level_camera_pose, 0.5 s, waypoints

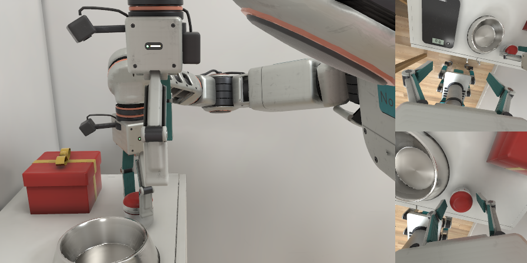R -128 368 703, 0 100 0, -49 0 87, 86. L -48 180 455, 0 100 0, -3 0 100, 144. Camera 422, 0 30 95, 100 1 0
R468592426500600500451500587086 L488545364500600500497500600144

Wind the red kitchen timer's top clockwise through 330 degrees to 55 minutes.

R468579426500600500451500587086
